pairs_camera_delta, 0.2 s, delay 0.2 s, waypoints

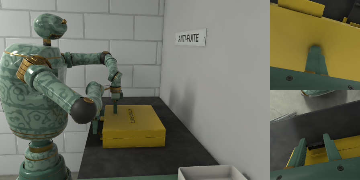R -204 204 1061, -3 98 22, -11 -22 97, 36. L -118 127 1232, -3 97 22, -13 -22 97, 0. Base. Camera 1328, 2 -97 -22

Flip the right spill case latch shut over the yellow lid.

R: position x=+14 y=-5 z=-1 rotation rx=+0.3 ry=-0.4 rz=-0.7 grip=-4 | L: position x=-1 y=+6 z=+1 rotation rx=+0.3 ry=+0.0 rz=+0.3 grip=+2 | base forward=+0 left=+0 turn_left=+0.0
